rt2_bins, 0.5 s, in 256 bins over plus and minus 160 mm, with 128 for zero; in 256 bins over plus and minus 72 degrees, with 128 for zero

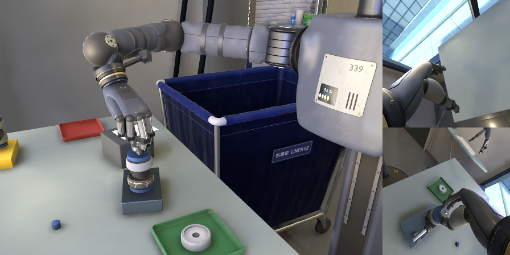R 524 -191 148, 0 0 -100, -15 99 0, 20, tips 15 28 124, 24 61 126, 6 63 126, -10 40 60, -21 39 54. L 466 362 229, 0 0 -100, -100 0 0, 96, tips 15 12 123, 21 -106 124, 4 -106 125, -13 -107 122, -28 -104 102. Base. Camera 764 430 465, -48 -79 -39, -85 52 -1

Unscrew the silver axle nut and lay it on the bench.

0 128 129 130 129 128 182 243 128 130 127 128 127 127 128 128 128 127 129 126 128 129 126 128 128 128 128 128 128 0 128 128 128 128 128 128 128 128 128 128 128 128 128 128 128 128 128 128
